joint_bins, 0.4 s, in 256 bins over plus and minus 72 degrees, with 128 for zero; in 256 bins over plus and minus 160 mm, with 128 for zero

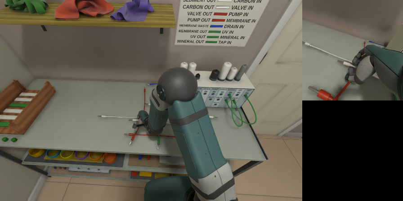R joints -29 40 130 -42 38, 495 281 827, 11 49 -86, 99 -1 12, 11, tips 18 28 107, 17 65 108, 7 44 74. Torso joints 608. Base. Head 2 48. Camera 19 176 1558, 67 2 -74, 4 -100 0

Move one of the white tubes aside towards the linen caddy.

128 129 127 128 125 28 128 128 128 128 128 128 128 128 128 128 128 128 128 128 128
